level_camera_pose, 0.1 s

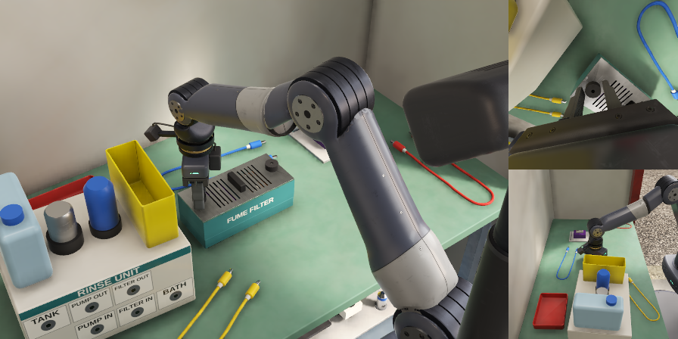R -110 936 1009, 0 100 0, 0 0 100, 36. Base. Camera 1037, 0 65 76, 100 0 0
R473734502500600500500500600036 B500500500

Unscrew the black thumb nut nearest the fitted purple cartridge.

R473734502500600500545500589036
